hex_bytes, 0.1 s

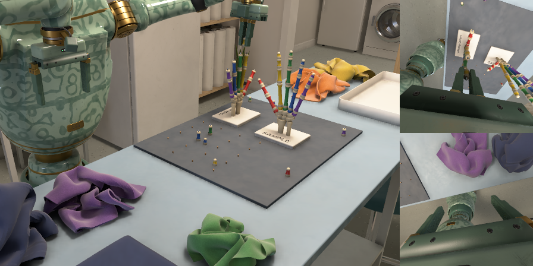R -309 351 946, 0 100 0, -66 0 -75, 110. L 151 321 1370, -10 99 -13, 76 -1 -65, 13. Base. Camera 1391, 1 43 90, 100 -2 0

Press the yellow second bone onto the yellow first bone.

8008008008008008000008707F6808800800800FFD800800800
